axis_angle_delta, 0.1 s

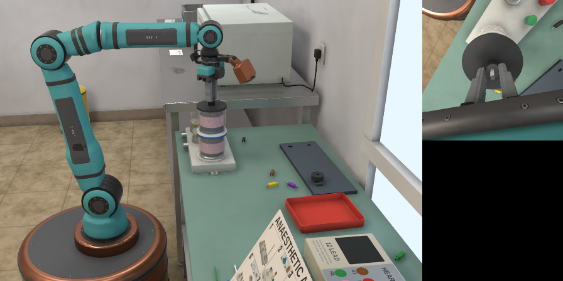R 491 37 271, 0 0 -100, 43 90 0, 22. Base. Camera 685 -1605 849, -11 90 -41, 99 11 -1

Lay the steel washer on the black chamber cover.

position: 0.0 0.0 0.0; gripper: 5.9
base: 0.0 0.0 0.0
